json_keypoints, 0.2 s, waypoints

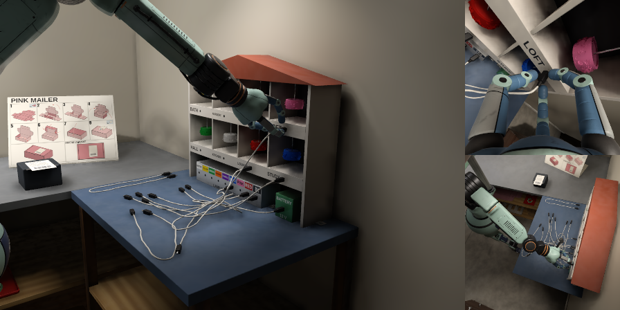R 712 -190 268, 84 -2 -55, 24 -88 40, 24, tips 0 -18 146, 17 10 146, -19 12 147. Base. Camera -17 -975 454, 58 78 -24, 80 -59 1
{"arm": {"points": [612.0, -187.4, 333.6, 706.9, -170.8, 258.8, 717.5, -209.4, 276.5], "thumb": [0.0, -17.6, 145.9], "index": [17.3, 10.0, 146.2], "middle": [-18.7, 11.9, 147.0]}, "base": [0.0, 0.0, 0.000]}

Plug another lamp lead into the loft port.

{"arm": {"points": [594.9, -194.1, 323.3, 697.5, -174.9, 260.5, 707.2, -211.7, 279.4], "thumb": [0.0, -18.3, 146.3], "index": [16.8, 9.6, 147.1], "middle": [-17.0, 10.1, 147.2]}, "base": [0.2, 0.0, 0.000]}
